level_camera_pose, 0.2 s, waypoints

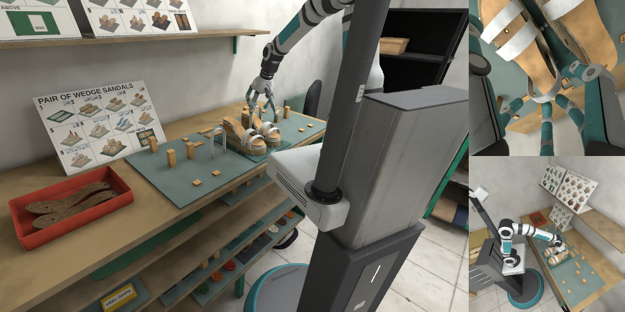R 110 377 1097, -20 96 21, -67 -29 68, 94, tips 0 -119 127, 49 -15 147, 13 19 146, -13 19 146, -49 -16 146. Base. Camera 543, 1 51 86, 100 -2 0
R527594524480596521433471568094t500500500i500500500m500500500r500500500l500500500 B500500500

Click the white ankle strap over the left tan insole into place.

R530590522481596519433474569093
